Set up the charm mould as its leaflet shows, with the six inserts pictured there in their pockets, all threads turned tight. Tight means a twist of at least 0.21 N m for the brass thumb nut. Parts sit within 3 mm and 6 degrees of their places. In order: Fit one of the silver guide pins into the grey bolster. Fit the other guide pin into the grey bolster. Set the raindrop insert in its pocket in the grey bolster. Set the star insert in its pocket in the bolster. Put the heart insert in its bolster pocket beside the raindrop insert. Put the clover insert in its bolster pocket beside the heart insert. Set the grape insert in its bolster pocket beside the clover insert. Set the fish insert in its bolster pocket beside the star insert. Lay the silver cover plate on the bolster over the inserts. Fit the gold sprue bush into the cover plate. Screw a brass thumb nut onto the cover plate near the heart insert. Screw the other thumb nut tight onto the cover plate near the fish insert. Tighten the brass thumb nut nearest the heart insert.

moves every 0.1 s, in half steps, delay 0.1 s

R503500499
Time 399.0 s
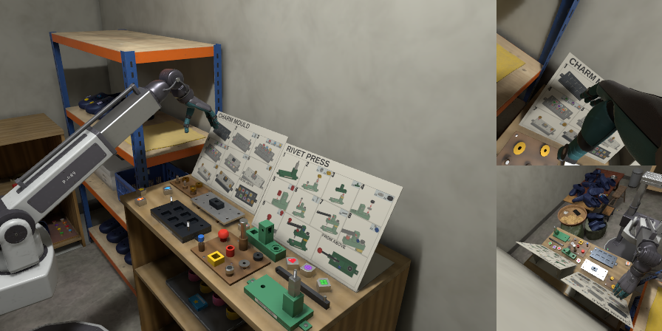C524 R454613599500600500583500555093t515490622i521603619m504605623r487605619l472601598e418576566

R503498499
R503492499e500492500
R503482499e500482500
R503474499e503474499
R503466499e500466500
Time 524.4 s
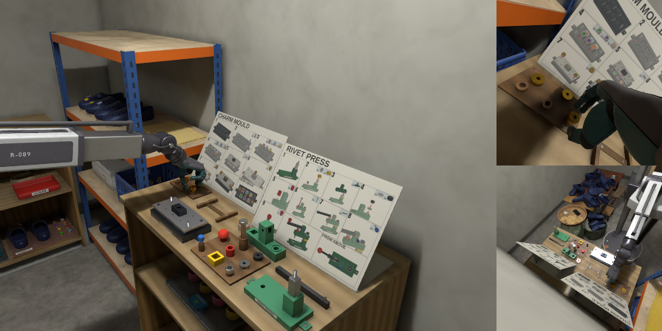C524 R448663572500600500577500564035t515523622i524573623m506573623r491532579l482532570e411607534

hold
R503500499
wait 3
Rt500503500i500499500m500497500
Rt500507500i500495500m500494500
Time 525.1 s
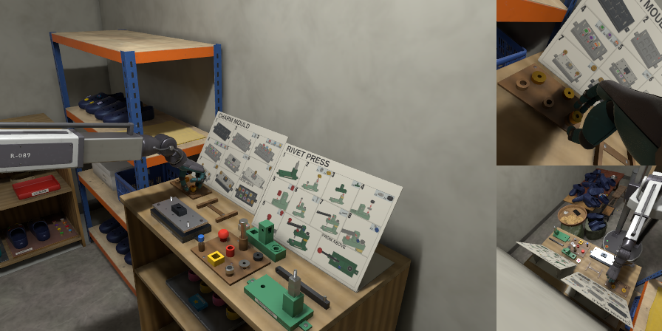C524 R448664572500600500577500564035t515523622i524573623m506573623r491532579l482532570e411609534

Rt500505500i500492500m500493500
Rt500504500i500492500
Rt500504500i500497500m500495500
Ri500497500
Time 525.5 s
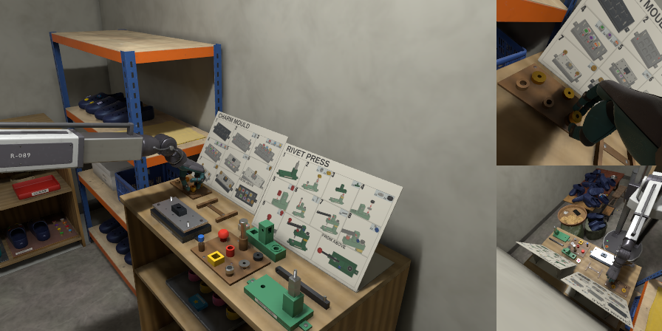C524 R448664572500600500577500564021t515529622i524565623m506565623r491532579l482532570e411609534

Rt500502499i499500500m500499500
Rt501510496i499496499m500496498r500499496l501500498
Rt502517493i498492498m500492496l501499496
Rt502517494i499491498m500491496r500499496l502499496
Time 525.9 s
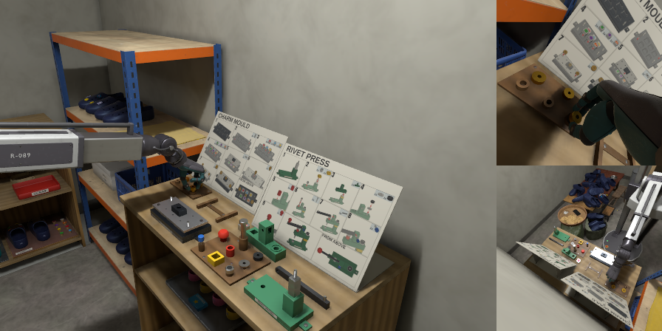C524 R448664572500600500577500564017t515532621i524564623m506564623r491531577l482532569e411609534

R501490498t501516494i499490498m500490496r500499496l502499496
R501470498r500499496l502499496
R500446494r500499496l501499496
R500424483r500499496l501499496
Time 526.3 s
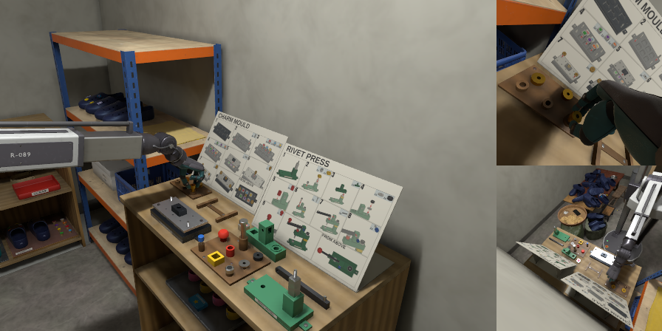C524 R448661572500600500577500564016t516532621i524563623m506563622r492530573l484530564e411607534

R499422460r500499496
R497438429t502519493i498490497m499490496r500499496l500500498
R496462408r500499496
R495482399r500499496l500501499
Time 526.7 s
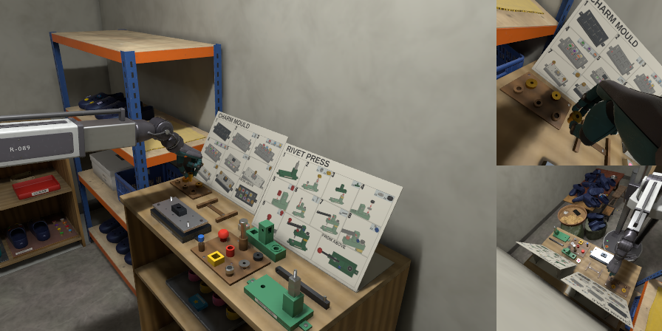C524 R447646563500600500577500564016t515532621i524563623m506563622r492529569l484530560e409594526

R494496394m500490496r500500496l500501499
R494500394
R493502396
R495506399r500500497l500501499
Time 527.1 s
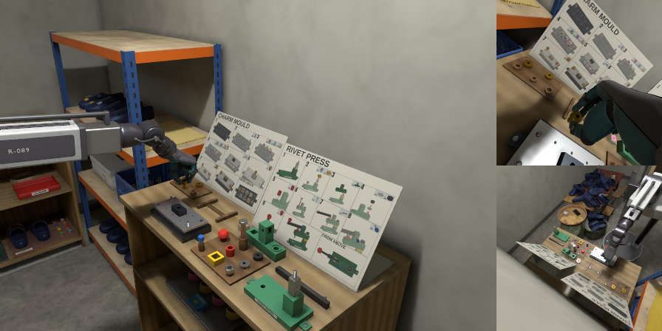C524 R446643541500600501577499564016t515532621i524563623m506563622r492529566l483530557e406591505

R497516421
R500530456
R501530484
hold
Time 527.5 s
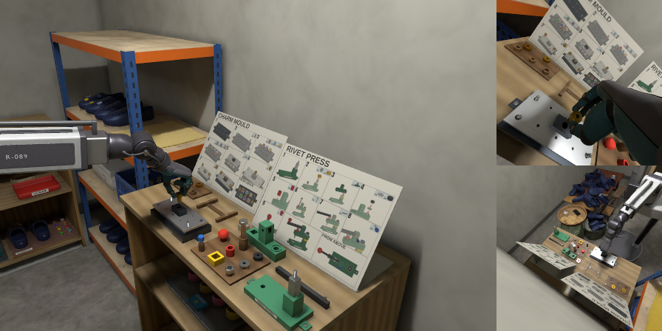C524 R444647524500600501577499564016t515532621i524563623m506563622r492529564l483531556e403594491

hold
hold
hold
hold
R499506497
